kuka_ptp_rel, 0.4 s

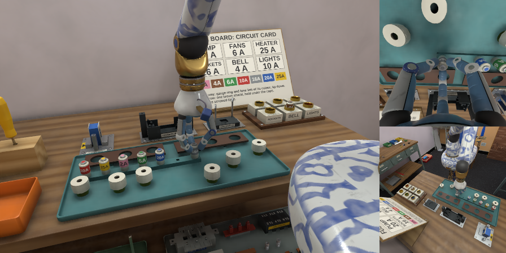R joints -50 42 -23 106 27 37 -53, 440 247 53, -1 1 -100, 45 89 0, 19, tips 0 -18 147, 14 8 148, -15 9 147. Torso joints 580. Base. Camera -110 384 371, 88 -21 -43, -24 -97 -4

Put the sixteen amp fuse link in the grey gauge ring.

PTP_REL {A1 -0.91, A2 -3.99, A3 -1.84, A4 0.22, A5 -2.45, A6 3.63, A7 1.42}
GRIP(1.9)
SET_thumb({thumb_x 0.0, thumb_y 4.5, thumb_z -2.5})
SET_index({index_x -5.3, index_y -2.6, index_z -2.3})
SET_middle({middle_x 5.6, middle_y -3.8, middle_z -2.8})
